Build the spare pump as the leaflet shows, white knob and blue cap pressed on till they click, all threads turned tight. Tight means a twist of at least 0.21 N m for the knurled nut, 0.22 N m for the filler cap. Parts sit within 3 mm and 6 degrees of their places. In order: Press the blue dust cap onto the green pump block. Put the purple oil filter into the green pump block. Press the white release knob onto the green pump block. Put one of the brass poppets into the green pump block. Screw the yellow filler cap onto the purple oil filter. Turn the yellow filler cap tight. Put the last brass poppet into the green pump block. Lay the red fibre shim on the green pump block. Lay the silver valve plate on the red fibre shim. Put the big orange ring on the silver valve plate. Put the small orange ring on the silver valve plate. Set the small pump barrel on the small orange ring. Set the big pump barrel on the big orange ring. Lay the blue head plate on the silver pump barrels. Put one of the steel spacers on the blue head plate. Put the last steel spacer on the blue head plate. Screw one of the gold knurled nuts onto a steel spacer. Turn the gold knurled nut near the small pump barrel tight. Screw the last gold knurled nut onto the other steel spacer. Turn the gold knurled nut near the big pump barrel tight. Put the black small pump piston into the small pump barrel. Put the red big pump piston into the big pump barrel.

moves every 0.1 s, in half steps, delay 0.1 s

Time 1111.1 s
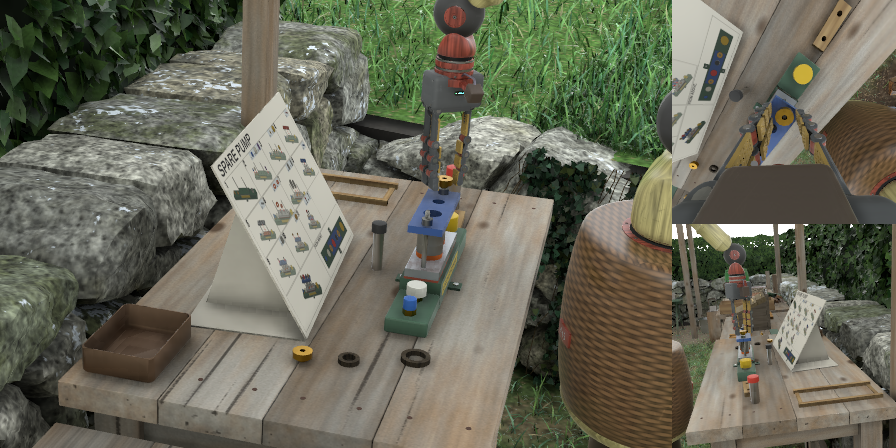C522 R554655700500600500583500555039e628515679

R503496500500392500500
R502496501500392500500
R502498501501392498500
R502498501501392498500
R500498500500392500500
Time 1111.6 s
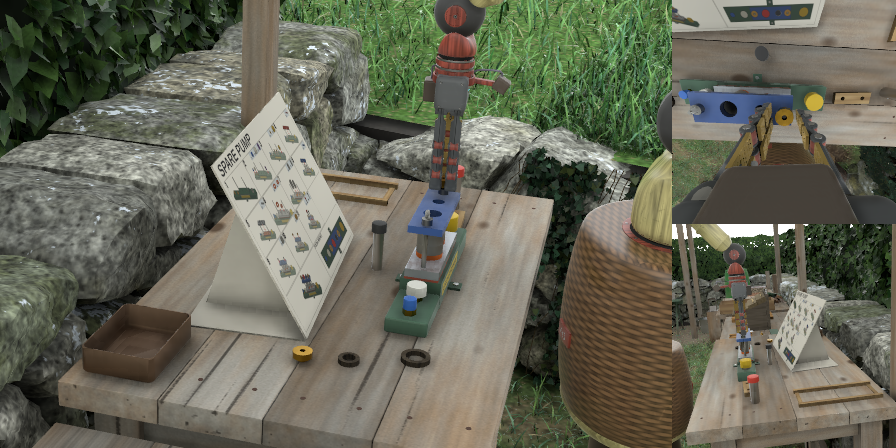C522 R554655700500600500497500600039e628515679

R502498501500392500500
R503498500500392500500
R503496500500392500500
R503496500500390500500
R503496500501390498500
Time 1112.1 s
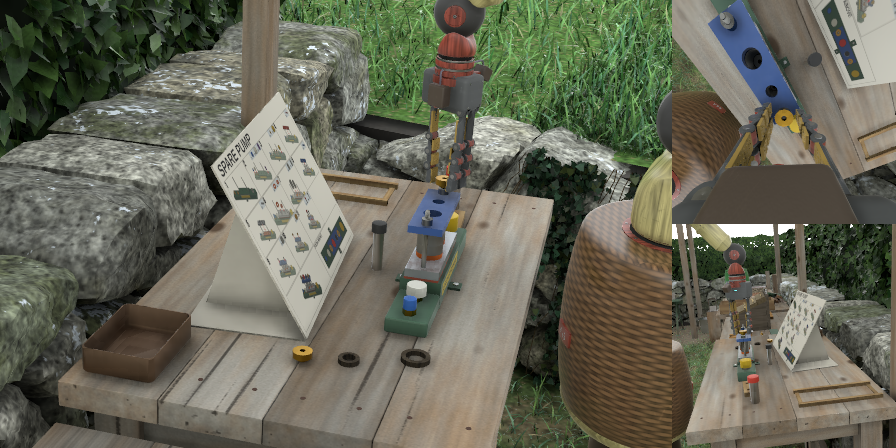C522 R554655700500600500413500550039e628515679

R502498501501392498500
R500498500500392500500
R502498501500416500500
R503496500500460500500
hold
